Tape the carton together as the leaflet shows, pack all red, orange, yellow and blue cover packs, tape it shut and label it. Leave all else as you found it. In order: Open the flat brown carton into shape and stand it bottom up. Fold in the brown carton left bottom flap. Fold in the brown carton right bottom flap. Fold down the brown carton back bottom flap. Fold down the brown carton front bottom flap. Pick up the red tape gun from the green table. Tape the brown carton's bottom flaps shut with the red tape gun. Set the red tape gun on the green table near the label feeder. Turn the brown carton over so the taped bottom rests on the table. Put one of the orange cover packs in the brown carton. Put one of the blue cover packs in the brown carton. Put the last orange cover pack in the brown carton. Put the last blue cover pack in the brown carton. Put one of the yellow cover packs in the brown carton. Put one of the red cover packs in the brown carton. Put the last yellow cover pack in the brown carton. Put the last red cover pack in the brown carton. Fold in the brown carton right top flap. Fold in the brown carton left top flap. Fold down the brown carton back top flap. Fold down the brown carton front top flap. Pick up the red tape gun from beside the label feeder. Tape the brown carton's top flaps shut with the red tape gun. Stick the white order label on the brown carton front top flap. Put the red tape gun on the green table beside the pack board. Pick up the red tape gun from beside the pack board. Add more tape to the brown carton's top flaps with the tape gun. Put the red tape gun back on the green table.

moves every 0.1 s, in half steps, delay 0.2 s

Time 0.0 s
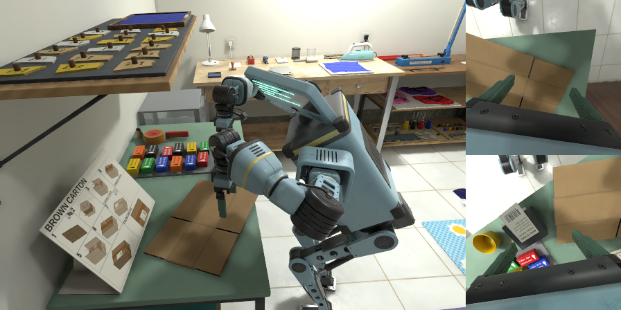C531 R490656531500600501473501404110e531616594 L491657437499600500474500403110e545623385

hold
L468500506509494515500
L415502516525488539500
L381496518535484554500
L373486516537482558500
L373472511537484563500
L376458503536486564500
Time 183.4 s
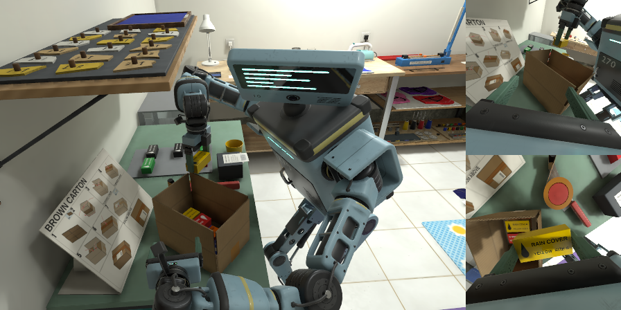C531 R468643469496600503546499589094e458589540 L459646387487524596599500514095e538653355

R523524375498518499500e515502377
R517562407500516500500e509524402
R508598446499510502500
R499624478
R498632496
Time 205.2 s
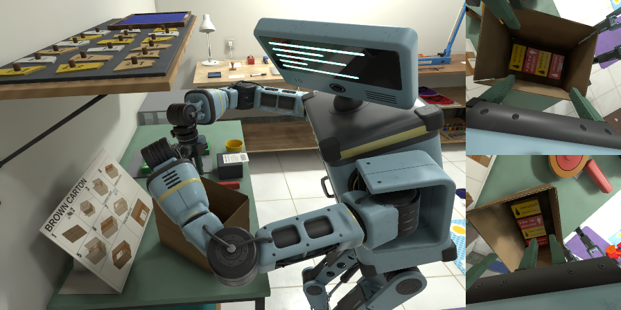C531 R467649459514599490560500580024e508602525 L464648425521594527580500440110e496621351

R524536529 L475536468
R531516541 L469516459
R529506541500502500500 L471510459
R498486522 L496488483496500502500
R462462500 L525462509494500506500
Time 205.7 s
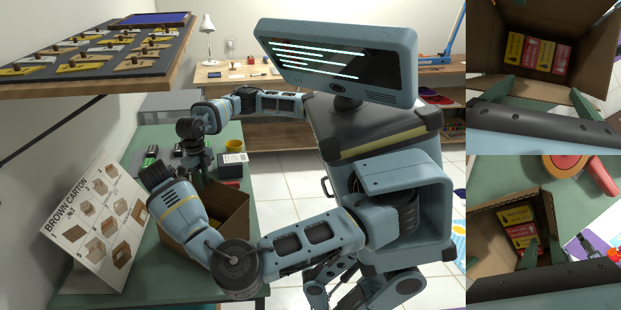C531 R473661466513599489560501580023e512607534 L459660419521594527579500439109e498624348

R443444486 L540444522493500507500
R441446482502498501540 L546446524492500509500
R435468491508500510540 L552460518501498522500
R431492505516500519540 L560480506508496536500
R425502510519500526532 L568486497510494544500
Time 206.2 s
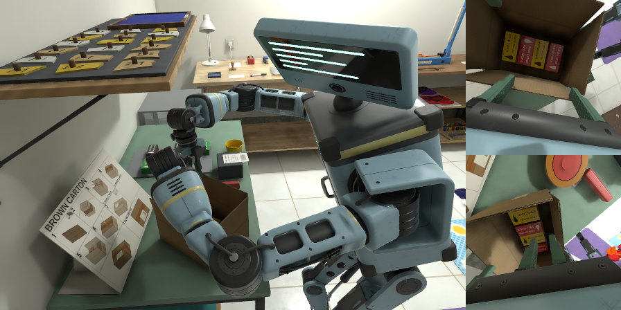C531 R462651465513599490560500580030e508601524 L467650422514596522579502439110e498620346

R423500511521500527500 L570484496511494547500
R422504513521500527500 L569484498514496546500
R424508512521500527500 L567488499513498543500
R453532504513500520500 L543520503509498531500
R490562494 L510556511
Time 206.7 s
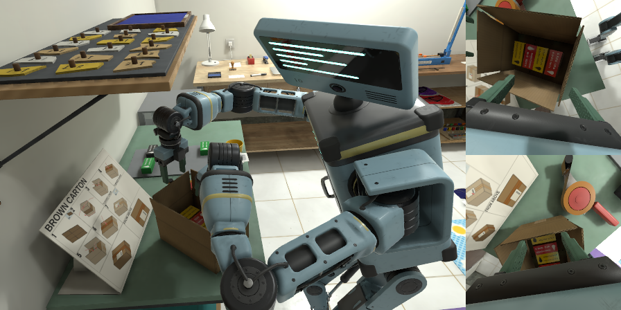C531 R442651467490599508561500580070e505598513 L484645422473591532573541446110e504622331

R519562481498500499500 L481556523501500503500
R535536470494500491500 L460532534
R544522463484500481500 L454518537
R546526463477500469500 L455520535498500499500
R541532469474500465500 L454526533496500495500
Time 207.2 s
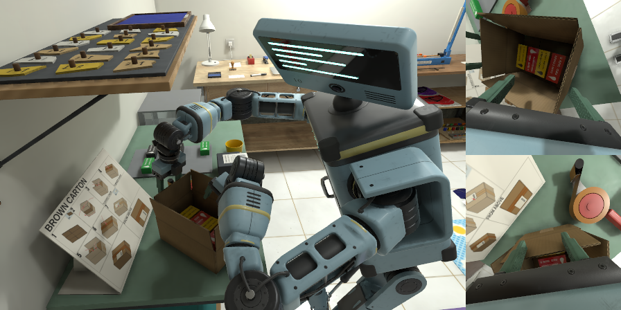C531 R443662463489599509560500580070e504604512 L482655427464587534569550447110e504629335

R533540473475500468500 L453532530495500492500
R523544481480500476500 L455538527490500486500
R515542488485500482500 L461542525484500481500
R510536492490500489500 L466548521480500476500
R509530494494500491500 L471552517478500470500
